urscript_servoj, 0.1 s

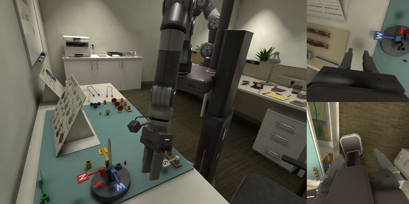R joints -4 -5 33 125 0 27 4, 304 -171 293, 0 0 -100, 0 -100 0, 94. L joints 116 48 14 96 -2 -3 138, -157 640 166, -18 38 -91, 92 -27 -29, 33. Torso joints 797. Base. Camera -361 903 528, 58 -72 -39, -76 -65 6
servoj([-0.0674, -0.0886, 0.5846, 2.1772, -0.0008, 0.4697, 0.0681]) # right
rq_move(0) # right
servoj([2.0198, 0.8426, 0.2467, 1.6787, -0.0398, -0.0575, 2.4040]) # left
rq_move(166) # left
set_torso([0.797])
set_base([0.000, 0.000, 0.0000])

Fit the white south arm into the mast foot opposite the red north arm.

servoj([-0.0679, -0.0974, 0.6083, 2.1631, -0.0001, 0.4686, 0.0680]) # right
servoj([2.0993, 0.8175, 0.2855, 1.7937, 0.0389, -0.1225, 2.2364]) # left
rq_move(158) # left
set_torso([0.799])
set_base([0.000, 0.000, 0.0002])
